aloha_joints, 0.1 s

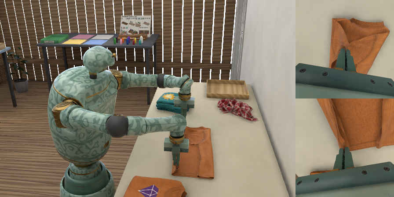R joints 112 19 -110 78 -105 90 -72, 586 -104 56, 0 0 -100, 98 20 0, 3. L joints 88 44 -64 100 134 -137 25, 530 242 115, -2 0 -100, 98 19 -2, 2. Torso joints 221. Base. Camera 915 -1287 919, -33 85 -40, 93 35 -3
[1.529, 0.775, -1.110, 1.744, 2.339, -2.396, 0.432, 0.02, 1.950, 0.339, -1.915, 1.360, -1.826, 1.563, -1.263, 0.02, 0.221, 0.000, 0.000, 0.000]

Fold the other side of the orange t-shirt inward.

[1.488, 0.709, -1.066, 1.594, 2.236, -2.392, 0.314, 0.00, 1.931, 0.307, -1.918, 1.288, -1.821, 1.558, -1.298, 0.00, 0.221, 0.000, 0.000, 0.000]
